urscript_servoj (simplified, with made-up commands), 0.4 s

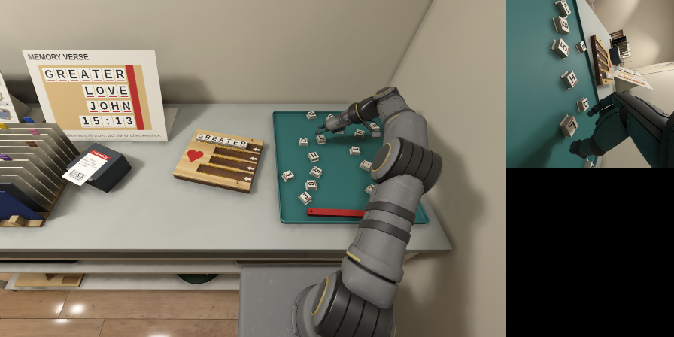R joints 29 58 13 52 36 74 -143, 614 -97 54, 45 8 -89, -16 99 0, 33, tips 12 8 105, 13 71 106, 5 37 62. Torso joints 449. Base. Head 0 53. Camera 15 158 633, 61 0 -79, 0 -100 0
servoj([0.5141, 1.0154, 0.2243, 0.9162, 0.6219, 1.2923, -2.4876])
rq_move(150)
set_thumb([0.012, 0.008, 0.105])
set_index([0.013, 0.071, 0.106])
set_middle([0.005, 0.037, 0.062])
set_torso([0.449])
set_base([0.000, 0.000, 0.0000])
set_head([-0.0009, 0.9189])

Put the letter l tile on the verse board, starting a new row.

servoj([0.4913, 1.0665, 0.2194, 0.8836, 0.6127, 1.2697, -2.4843])
rq_move(171)
set_thumb([0.012, 0.013, 0.105])
set_index([0.013, 0.068, 0.106])
set_base([0.000, 0.000, 0.0001])
